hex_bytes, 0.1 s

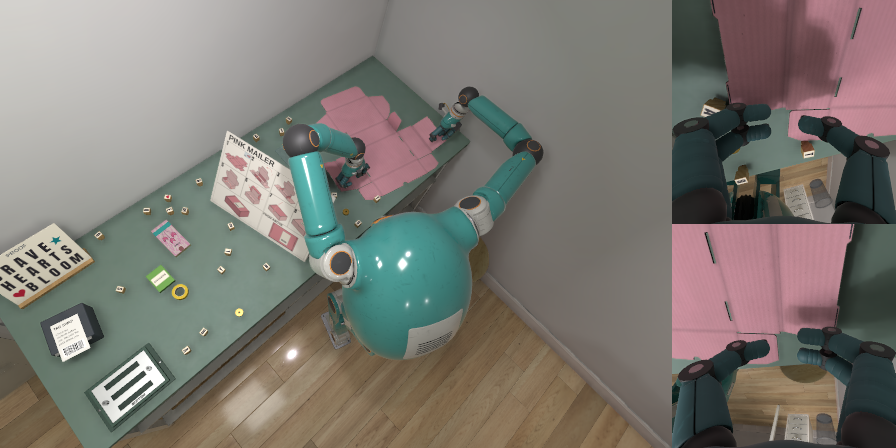R 582 1272 973, -15 99 -9, 84 17 51, 27, tips 0 -23 129, 12 21 131, -12 21 130. L 224 1272 754, 14 99 9, 84 -17 52, 27, tips 0 23 130, 12 -21 130, -12 -20 131. Base. Camera 2133, 11 91 40, 99 -12 0

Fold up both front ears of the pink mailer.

75F7B283D800800800C8480080080080080080080080080076185083F800800800C74800800800800800800800800800800800800
